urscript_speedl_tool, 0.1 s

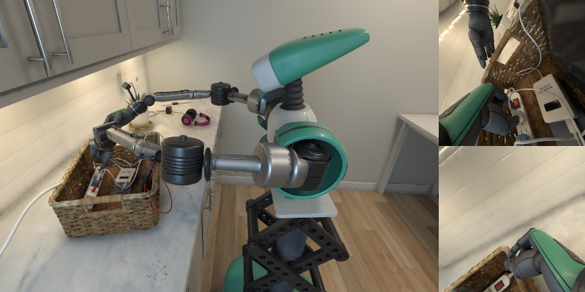R -463 420 909, -32 47 -82, -85 23 46, 0, tips 15 38 124, 16 55 125, 6 44 74, -10 40 66, -21 39 60. L -426 495 761, -35 93 -10, 33 3 -94, 2, tips 14 -34 124, 16 -58 126, 7 -45 63, -10 -43 56, -22 -42 51. Base. Camera 1494, 0 47 88, 100 -1 0

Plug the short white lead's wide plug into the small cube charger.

speedl(in_tool([0.000, 0.000, 0.000, 0.00, 0.00, 0.00]), a=5) # right
rq_move(255) # right
set_thumb([0.000, 0.000, 0.000]) # right
set_index([0.000, 0.000, 0.000]) # right
set_middle([0.000, 0.000, 0.000]) # right
set_ring([0.000, 0.000, 0.000]) # right
set_little([0.000, 0.000, 0.000]) # right
speedl(in_tool([-0.003, 0.001, 0.014, 0.00, 0.00, 0.00]), a=5) # left
rq_move(255) # left
set_thumb([0.000, 0.000, 0.000]) # left
set_index([0.000, 0.000, 0.000]) # left
set_middle([0.000, 0.000, 0.000]) # left
set_ring([0.000, 0.000, 0.000]) # left
set_little([0.000, 0.000, 0.000]) # left
set_base([0.000, 0.000, 0.00])
